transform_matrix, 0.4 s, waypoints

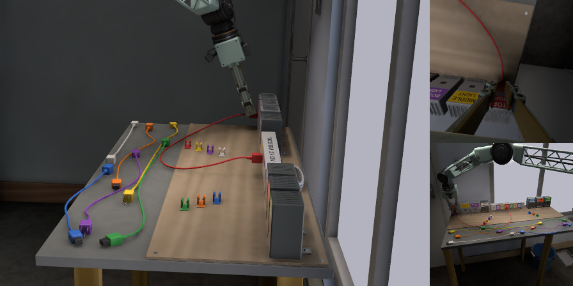R 749 913 881, 35 1 -94, -1 100 0, 21. Base. Camera 731 -1160 1330, -4 96 -27, 100 5 3
matrix: -0.938 -0.011 0.347 0.749 -0.009 1.000 0.007 0.913 -0.347 0.003 -0.938 0.881; gripper: 0.021
base: 0.000 0.000 0.000

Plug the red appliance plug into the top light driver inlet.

matrix: -0.942 -0.011 0.336 0.748 -0.009 1.000 0.007 0.911 -0.336 0.004 -0.942 0.881; gripper: 0.036
base: 0.000 0.000 0.001
